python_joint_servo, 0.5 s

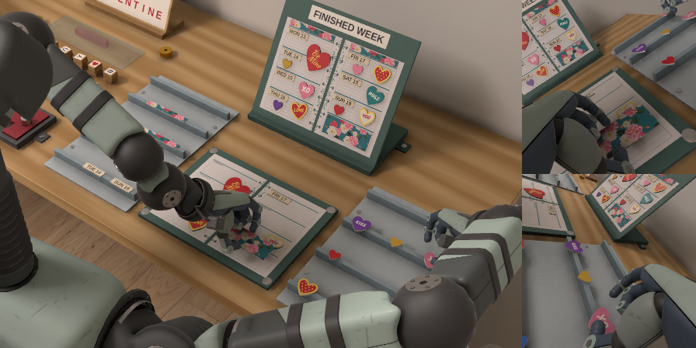R joints 137 59 21 77 23 -53 -75, 510 -390 29, -20 32 -92, 84 54 1, 21, tips 13 16 90, 13 63 92, 6 36 62, -8 34 55. L joints 124 0 69 117 52 21 27, 407 -121 20, -4 -36 -93, -99 14 -1, 19, tips 13 -16 91, 14 -59 92, 5 -36 57, -8 -35 51. Torso joints 550. Base. Camera -338 -545 1011, 63 34 -70, 47 -88 0
right.servo_j([2.387, 1.038, 0.370, 1.340, 0.406, -0.929, -1.316])
right.gripper.move(0.021)
right.move_thumb(0.013, 0.016, 0.090)
right.move_index(0.013, 0.063, 0.092)
right.move_middle(0.006, 0.036, 0.062)
right.move_ring(-0.008, 0.034, 0.055)
left.servo_j([2.168, -0.006, 1.212, 2.050, 0.905, 0.372, 0.472])
left.gripper.move(0.019)
left.move_thumb(0.013, -0.016, 0.091)
left.move_index(0.014, -0.059, 0.092)
left.move_middle(0.005, -0.036, 0.057)
left.move_ring(-0.008, -0.035, 0.051)
torso.move(0.550)
base.move(0.000, 0.000, 0.000)

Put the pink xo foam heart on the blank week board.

right.servo_j([2.374, 1.029, 0.369, 1.313, 0.401, -0.948, -1.314])
right.move_thumb(0.014, 0.016, 0.090)
right.move_middle(0.006, 0.037, 0.061)
left.servo_j([2.162, -0.026, 1.211, 2.051, 0.909, 0.385, 0.491])
left.gripper.move(0.016)
left.move_thumb(0.013, -0.017, 0.090)
left.move_index(0.014, -0.056, 0.091)
left.move_ring(-0.008, -0.034, 0.052)
